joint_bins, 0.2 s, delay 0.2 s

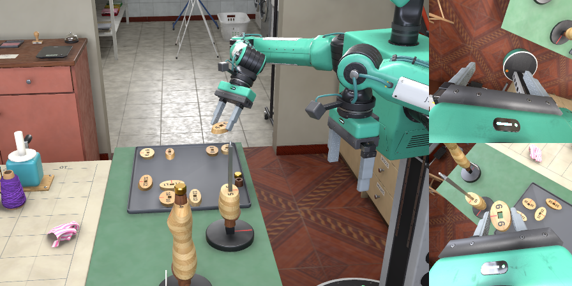R joints 79 52 -73 132 62 -72 45, 533 -125 1107, 53 36 -77, 58 -82 1, 46. L joints 149 75 -126 117 112 -103 40, 431 416 1227, 0 0 -100, 0 -100 0, 110. Torso joints 685. Base. Camera 907 1199 1714, -23 -87 -44, -97 26 -1

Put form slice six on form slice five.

133 111 133 110 155 129 89 65 128 128 128 128 128 128 128 255 128 128 128 128
